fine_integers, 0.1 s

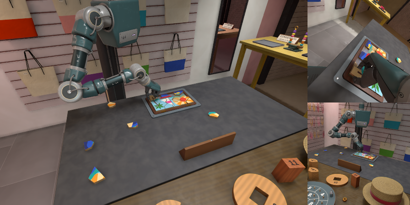R 267 9 33, -14 -2 -99, 44 90 -8, 15, tips 15 26 125, 15 67 126, 7 45 65, -10 42 57, -22 42 52. Base. Camera 806 -601 562, -53 62 -58, 77 64 -3
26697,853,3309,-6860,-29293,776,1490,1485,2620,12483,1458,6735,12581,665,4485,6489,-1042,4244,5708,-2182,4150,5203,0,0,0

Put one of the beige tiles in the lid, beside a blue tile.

26309,761,3185,-7090,-30310,36,0,1598,3536,12298,1589,5748,12370,663,4492,6488,-1061,4272,5699,-2143,4149,5191,-20,8,-1
